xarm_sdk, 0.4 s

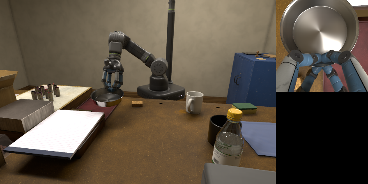R 232 -479 121, 29 -30 -91, -95 -2 -30, 4, tips 0 -11 143, 9 -2 142, -1 9 142, -9 1 141. Camera 979 -807 404, -79 51 -34, 55 84 -1
arm.set_servo_cartesian([231.5, -478.9, 120.8, -161.9, -17.1, -94.1])
arm.set_gripper_position(23)
arm.move_thumb(0.0, -10.8, 142.5)
arm.move_index(8.9, -1.9, 141.8)
arm.move_middle(-1.3, 9.3, 141.7)
arm.move_ring(-9.4, 1.4, 141.3)

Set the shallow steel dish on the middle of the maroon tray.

arm.set_servo_cartesian([126.0, -489.1, 108.4, -161.8, -17.1, -94.2])
arm.set_gripper_position(0)
arm.move_thumb(0.0, 1.9, 133.7)
arm.move_index(-9.1, 3.9, 129.7)
arm.move_middle(-0.2, -10.4, 127.9)
arm.move_ring(10.4, -0.4, 127.5)
